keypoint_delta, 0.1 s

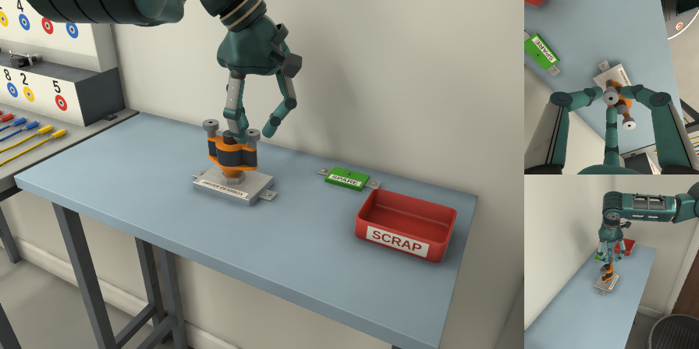R -19 276 590, -5 100 0, -100 -5 -3, 32, tips 0 -24 153, 21 12 153, -21 12 152. Base. Camera 393, -1 52 85, 100 1 0

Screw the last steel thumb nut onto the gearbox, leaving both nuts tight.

R499501502498501522506500466i500500500m500500500 B500500500
